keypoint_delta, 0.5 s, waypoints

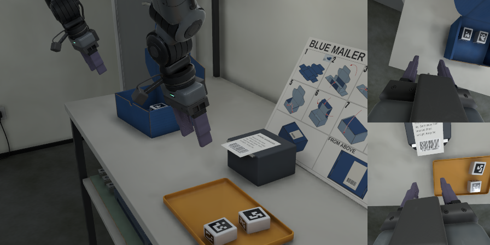R 8 379 861, 21 97 14, 54 0 -84, 58. L -292 361 1377, 31 93 21, 57 0 -82, 50. Base. Camera 511, -2 38 93, 100 4 0

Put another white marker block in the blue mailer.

R506505299504499502501499499 L500500500 B500500500
